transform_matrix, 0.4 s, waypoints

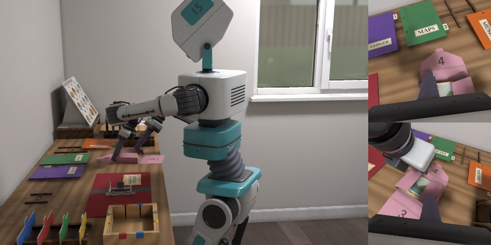R 500 -117 44, 41 45 -79, 74 -68 0, 0. L 551 10 17, 39 17 -90, 40 -92 0, 0. Base. Camera -606 1557 602, 44 -87 -21, -89 -45 0
right matrix: 0.534 0.737 0.413 0.500 0.582 -0.675 0.453 -0.117 0.613 -0.001 -0.790 0.044; gripper: 0.000
left matrix: 0.830 0.400 0.389 0.551 0.361 -0.916 0.173 0.010 0.426 -0.003 -0.905 0.017; gripper: 0.000
base: 0.000 0.000 0.000

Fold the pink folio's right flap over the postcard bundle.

right matrix: 0.481 0.794 0.372 0.506 0.627 -0.608 0.487 -0.123 0.612 -0.001 -0.790 0.046
left matrix: 0.832 0.398 0.386 0.551 0.362 -0.917 0.167 0.008 0.420 0.001 -0.907 0.008
